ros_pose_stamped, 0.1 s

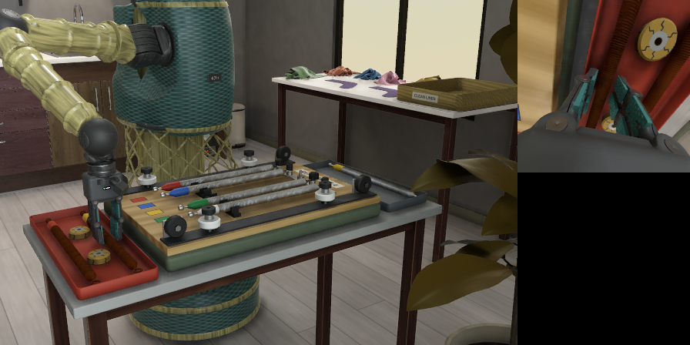R 684 -648 33, 0 0 -100, -10 -99 0, 31. Base. Camera 1875 -1136 556, -75 60 -29, 62 78 -1
pose: {position: {x: 0.6838, y: -0.6480, z: 0.0331}, orientation: {x: 0.999, y: -0.053, z: -0.002, w: 0.002}}
gripper: {position: 0.0313}
base: {forward: 0.0000, left: 0.0000, turn_left: 0.000}

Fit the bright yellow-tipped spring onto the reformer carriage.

pose: {position: {x: 0.6837, y: -0.6475, z: 0.0691}, orientation: {x: 0.999, y: -0.052, z: -0.002, w: 0.002}}
